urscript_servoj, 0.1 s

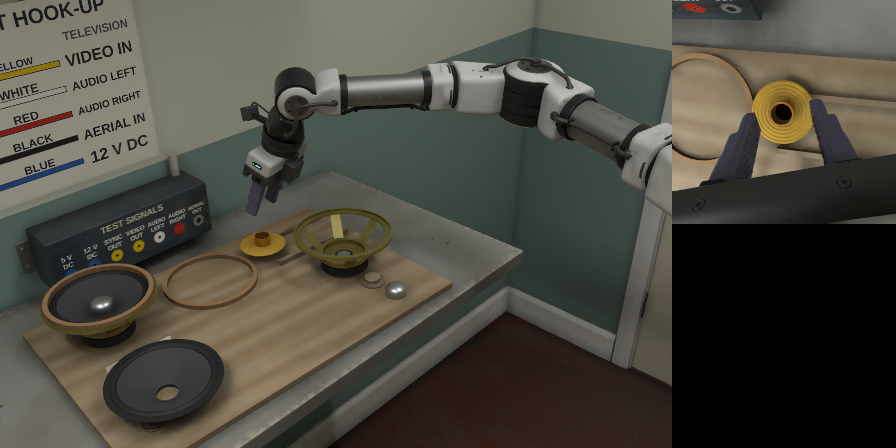R joints 10 97 -91 71 -95 72 37, 878 312 113, 34 18 -92, 44 -90 -2, 46. Torso joints 626. Base. Camera -94 767 667, 74 -46 -49, -55 -84 -4
servoj([0.1734, 1.6918, -1.5956, 1.2383, -1.6647, 1.2580, 0.6471])
rq_move(149)
set_torso([0.626])
set_base([0.000, 0.000, 0.0000])

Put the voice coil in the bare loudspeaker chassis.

servoj([0.1506, 1.6718, -1.6006, 1.2086, -1.6605, 1.2480, 0.6230])
set_base([0.000, 0.000, -0.0004])
